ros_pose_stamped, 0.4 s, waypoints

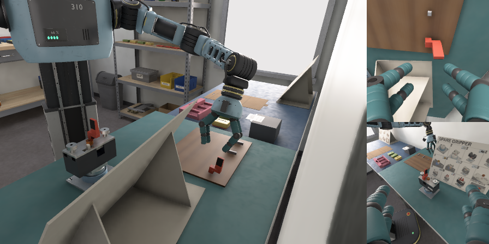R 326 -301 352, 30 83 -48, 93 -37 -6, 112, tips 19 -66 131, 19 66 131, -19 66 131, -19 -66 131. L 597 264 119, 10 -36 -93, 87 48 -9, 46, tips 18 31 131, 19 -31 131, -19 -31 131, -19 31 131. Base. Camera 1032 -160 460, -74 52 -42, 56 83 4
right_pose: {position: {x: 0.3256, y: -0.3010, z: 0.3517}, orientation: {x: -0.720, y: -0.470, z: -0.408, w: 0.307}}
right_gripper: {position: 0.1117}
right_thumb: {thumb_x: 0.0186, thumb_y: -0.0658, thumb_z: 0.1312}
right_index: {index_x: 0.0186, index_y: 0.0657, index_z: 0.1312}
right_middle: {middle_x: -0.0186, middle_y: 0.0657, middle_z: 0.1312}
right_ring: {ring_x: -0.0186, ring_y: -0.0657, ring_z: 0.1312}
left_pose: {position: {x: 0.5968, y: 0.2639, z: 0.1187}, orientation: {x: 0.491, y: 0.850, z: -0.131, w: 0.136}}
left_gripper: {position: 0.0463}
left_thumb: {thumb_x: 0.0182, thumb_y: 0.0312, thumb_z: 0.1307}
left_index: {index_x: 0.0186, index_y: -0.0313, index_z: 0.1309}
left_middle: {middle_x: -0.0186, middle_y: -0.0313, middle_z: 0.1308}
left_ring: {ring_x: -0.0186, ring_y: 0.0312, ring_z: 0.1309}
base: {forward: 0.0000, left: 0.0000, turn_left: 0.000}

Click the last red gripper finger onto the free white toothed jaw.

right_pose: {position: {x: 0.3251, y: -0.3014, z: 0.3517}, orientation: {x: -0.720, y: -0.469, z: -0.408, w: 0.308}}
left_pose: {position: {x: 0.6029, y: 0.2619, z: 0.0355}, orientation: {x: 0.503, y: 0.841, z: -0.152, w: 0.129}}
left_gripper: {position: 0.0462}
left_thumb: {thumb_x: 0.0182, thumb_y: 0.0314, thumb_z: 0.1308}
left_middle: {middle_x: -0.0186, middle_y: -0.0317, middle_z: 0.1309}
left_ring: {ring_x: -0.0186, ring_y: 0.0308, ring_z: 0.1309}
base: {forward: 0.0000, left: -0.0001, turn_left: 0.000}
